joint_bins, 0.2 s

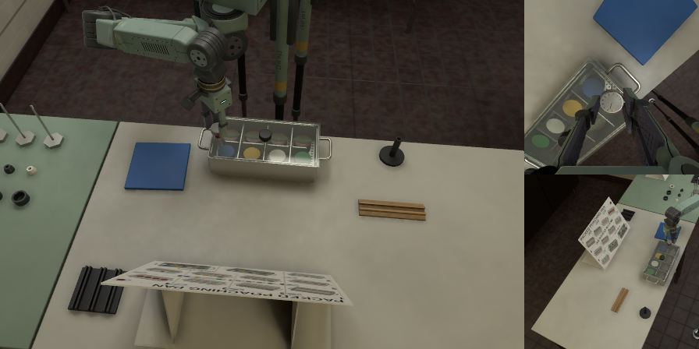R joints 46 108 -62 123 -59 101 114, 542 125 121, 0 0 -100, -48 -88 0, 36. Torso joints 609. Base. Camera 1162 516 933, -53 -22 -82, -39 92 0

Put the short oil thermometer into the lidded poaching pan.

128 128 128 128 128 128 128 73 128 128 128 128
